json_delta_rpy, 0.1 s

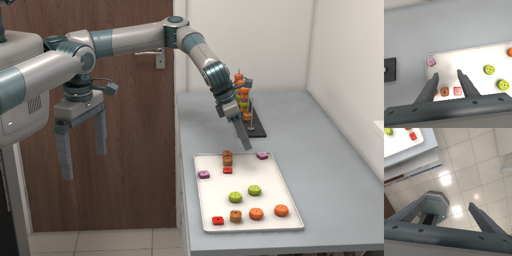R 486 -191 1075, 0 0 -100, 0 -100 0, 128. L 714 375 924, 36 19 -91, 46 -89 -1, 57. Base. Camera 1161 -1058 1644, -37 83 -41, 91 41 0

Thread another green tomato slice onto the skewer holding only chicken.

{"right": {"position": {"x": 0.0, "y": -0.4, "z": 0.0}}, "left": {"position": {"x": 11.9, "y": -20.6, "z": -4.9}}}
